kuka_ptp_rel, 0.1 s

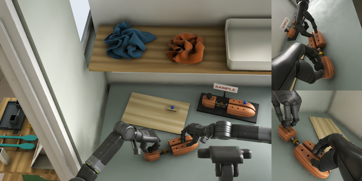R joints 108 21 -90 107 -106 42 -126, 467 133 55, -17 37 -91, 69 71 16, 13, tips 16 33 124, 24 61 125, 6 61 125, -10 40 66, -21 39 60. L joints 142 86 -113 120 117 -68 -29, 410 296 75, -1 0 -100, -46 89 1, 25, tips 17 -27 124, 24 -66 125, 5 -67 125, -10 -40 59, -22 -40 54. Torso joints 130. Base. Camera -465 142 1580, 62 13 -77, 11 -99 -8

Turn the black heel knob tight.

R: PTP_REL {A1 -0.02, A2 0.01, A3 0.00, A4 -0.03, A5 0.04, A6 -0.02, A7 -0.06}
R: GRIP(17.6)
L: PTP_REL {A1 -0.19, A2 0.98, A3 1.29, A4 3.78, A5 -7.79, A6 -0.32, A7 14.59}
L: GRIP(26.6)
